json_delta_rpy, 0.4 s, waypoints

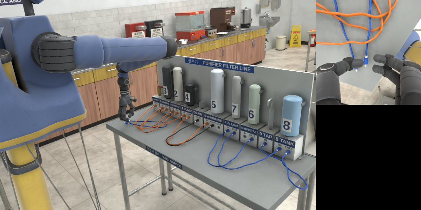R 563 212 47, -1 0 -100, -90 -44 1, 22, tips 0 -23 158, 15 21 160, -15 21 160. Camera -225 -1322 788, 52 77 -36, 81 -59 -8

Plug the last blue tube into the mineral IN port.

{"arm": {"position": {"x": -1.6, "y": 0.9, "z": -43.1}, "grip": 0.15, "thumb": {"thumb_x": 0.0, "thumb_y": -0.7, "thumb_z": -0.2}, "index": {"index_x": 0.0, "index_y": 0.9, "index_z": 0.0}, "middle": {"middle_x": 0.0, "middle_y": 0.7, "middle_z": -0.2}}}
